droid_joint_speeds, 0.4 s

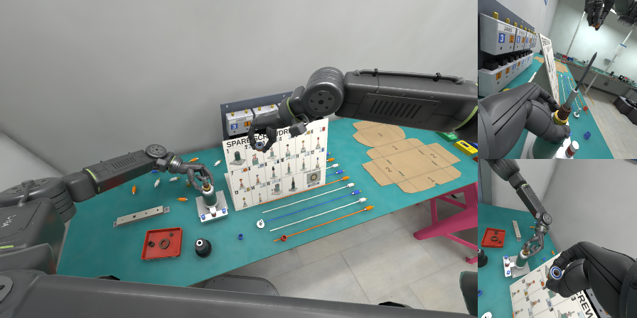R joints 102 42 -101 114 98 -47 14, 451 -25 344, -14 6 -99, 50 87 -2, 15, tips 14 25 104, 19 51 105, 6 53 105, -9 36 47, -18 35 43. L joints 49 49 -78 76 145 -63 -36, 427 143 150, -67 -58 -47, -65 76 0, 19, tips 12 -18 104, 12 -61 105, 6 -37 62, -8 -34 55, -18 -33 50. Torso joints 786. Base. Head 4 52. Camera 129 6 699, 61 5 -79, 8 -100 0

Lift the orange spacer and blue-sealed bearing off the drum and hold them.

[-0.07, 0.31, 0.01, -0.03, 0.17, -0.07, -0.43, 1.00, 0.000, 0.000, 0.000, 0.000, 0.000, 0.000, 0.000, 0.000, 0.000, 0.000, 0.000, 0.000, 0.000, 0.000, 0.000, 0.00, 0.00, 0.00, 0.00, 0.00, 0.00, 0.00, 0.77, 0.000, 0.000, 0.000, 0.000, 0.000, 0.000, 0.000, 0.000, 0.000, 0.000, 0.000, 0.000, 0.000, 0.000, 0.000, 0.000, 0.000, 0.000, 0.000, 0.00, 0.00]
